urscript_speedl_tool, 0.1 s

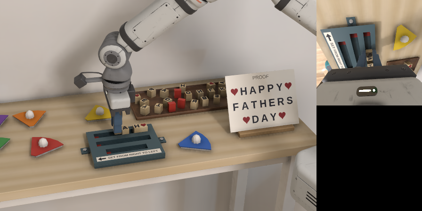R -99 700 1113, -3 99 13, -26 -13 96, 19. Base. Camera 743, 1 50 87, 100 -1 0

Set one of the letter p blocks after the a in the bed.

speedl(in_tool([-0.004, -0.011, 0.005, 0.03, 0.02, 0.01]), a=5)
rq_move(255)
set_base([0.000, 0.000, 0.00])
